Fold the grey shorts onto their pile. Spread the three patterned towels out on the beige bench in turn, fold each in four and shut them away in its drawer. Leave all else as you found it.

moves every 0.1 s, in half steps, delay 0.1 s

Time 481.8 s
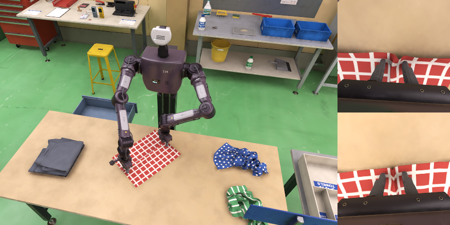C546 R431855451495600496437500577037e425751521 L498855507500600500563500422037e564754499

L500502502500500500497
R499504506500500500497
L498502502500500500497
R500504508498500500497
L500502502500500500497
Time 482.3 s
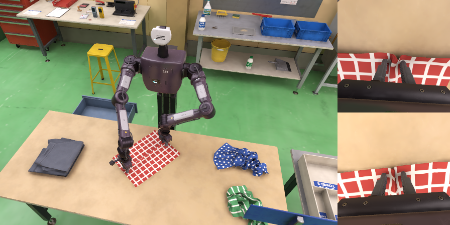C546 R431855451495600496437500577032e425751521 L498855507500600500563500422029e564754499

R499504506500500500497
L500502502500500500497
R499504506500500500497
L500502502500500500497
R499504506500500500497
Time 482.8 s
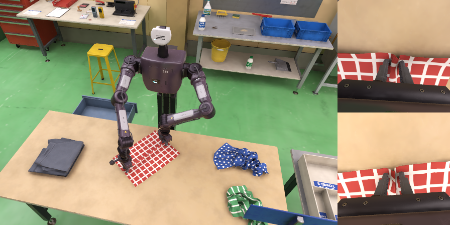C546 R431855451495600495437501577024e424750521 L498855507500600500563500422021e564754499

L500502502502500500497
R499504506500500500497
L500500502500500500497
R499504506500500500497
L498502502500498500497
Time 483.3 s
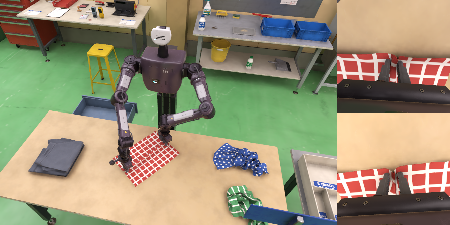C546 R431855451495600495437501577020e424750521 L498855507500600500563500422016e564754499

R499504506500500500497 Le493496497
hold
R499504506500500500497
hold
R499504506500500500497
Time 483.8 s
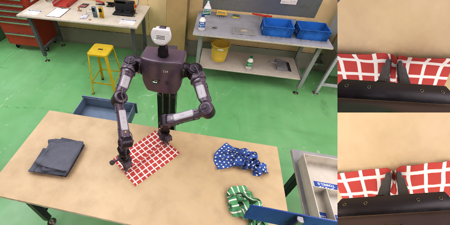C546 R431854451495600495437501577013e424750521 L498855507500600500564500423014e564753499

hold
R499504506500500500497
hold
R500504508500500500497
hold
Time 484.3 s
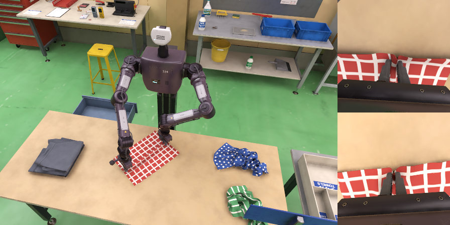C546 R431854451495600495437501577007e424750521 L498855507500600500564500423014e564753499

hold
hold
L500502502500502500493
L500502502500502500493
L500502502500500500493
hold
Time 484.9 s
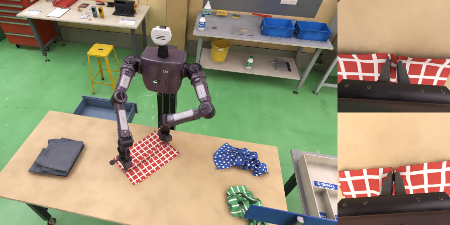C546 R431854451495600495437501577005e423750521 L498855507500600500563500422014e564753499

L500502502500500500494
L500500502500500500494
L500500502500500500494
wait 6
R499488506 L500484502
R499472506 L500468502
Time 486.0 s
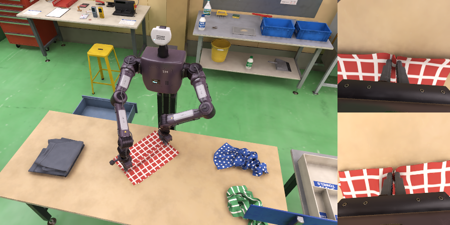C546 R431854451495600495437501577005e423749521 L498853507500600500563501423011e564752499

R499460504 L500462500
R499458506 L500460502
R499458506 L498460502
R499460506 L500462502
R499460504 L500460502e496466493
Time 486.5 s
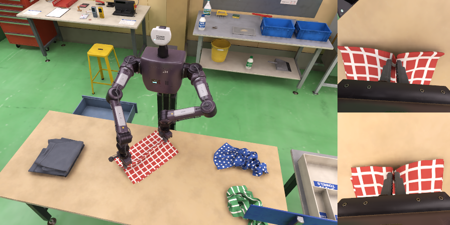C546 R431843452495600495437501577005e416742521 L498843507500600500563501423011e566748498

R501464504 L500464502e490454490
R500478502 L498478502
R499492504
hold
hold
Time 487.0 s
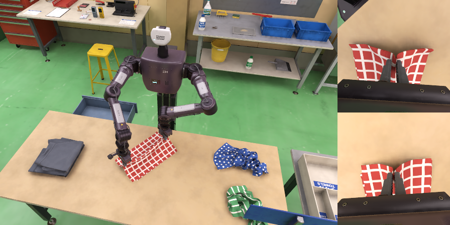C546 R430838452495600495437501577005e415739521 L498838507500600500563501423011e565741497

hold
hold
R501498504
L503500504
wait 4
R497474505500504500500 L502474500500504498500e497476496
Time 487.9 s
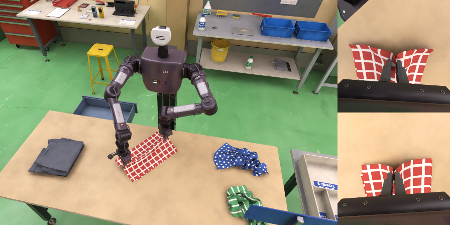C546 R431838452495600495437501577005e415739521 L498838507500600500563501423011e565742497

R496450509502506500500 L504452497500506498500e499450494
R496444511502506498500 L505446497498506500500e504446497
R497450515500508498500 L509450496500508500500
R495452517500508498500 L511452494500508500500e513452503
R495456517502508498500 L512456491500508500500e513450505
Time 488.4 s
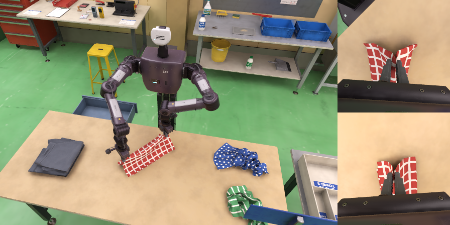C546 R430826454496600495441501581005e410733523 L499826505500600500558500419011e567731497

R494458520500514498500e485472507 L516460487498514500500e518464508
R495462526500522498500e480466512 L521462483498520498500e520472508
R494464532500524498500e473472516 L524464477498522498500e523460512
R494466538499524496500e470476521 L527466474496524499500e521456514
R494466540497524496500e468474523 L529468472496524501500e526468517
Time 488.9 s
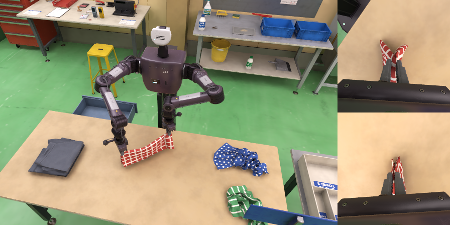C546 R428816460497600496456503590005e402725527 L505816500500600498544499410011e572720499

R495472544497524496500e468478525 L528472470496524501500e530478516
R497478546500524498500e470484525 L528478468496524499500
R501482543500524498500e478482521 L526482466496522499500
R503486542497524496500e476486523 L520486467496524499500
R503490544495526497500 L518488468494526499500
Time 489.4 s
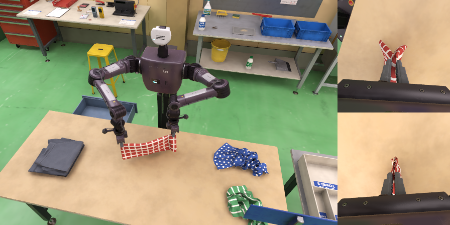C546 R427809472499600493480506598005e390717537 L513809490499600494520495402011e581713504

R504490548494528499500 L514490470493528497500
R506492550494528499500 L514492469493528497500
R509492551495528497500e480496523 L512494467494528499500
R511494553495528497500e486484521 L509494465494528499500
R513496554494528499500e484490522 L509494463493528497500
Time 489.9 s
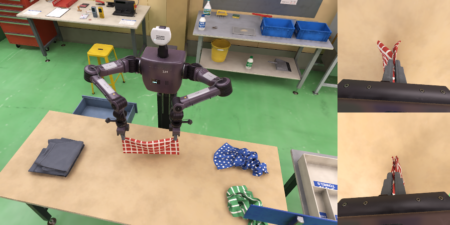C546 R429807484498599489505511599005e383717544 L516807481498599490495490401004e583712506

R513498552496526499500e485500517 L508496468493526497500
R507498533498516498500 L504498481496516499500
R502498512 L501498494498504500500
hold
hold
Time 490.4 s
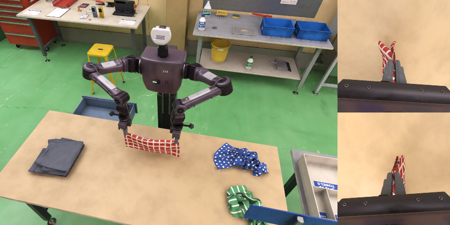C546 R431807493497599486520514597005e380715548 L517807475498599487480486403004e584711506

hold
hold
hold
L501498504
hold
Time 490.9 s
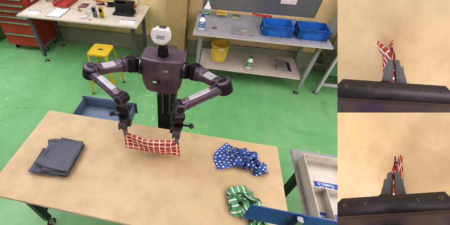C546 R431807493497599486520514597005e380715548 L517807475498599486480486403004e584711506

hold
hold
hold
hold
hold
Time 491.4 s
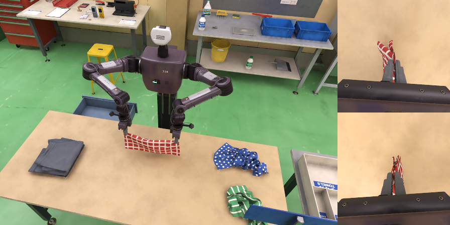C546 R431807493497599486520514597005e380715548 L517807475498599486480486403004e584711506

hold
hold
hold
hold
hold
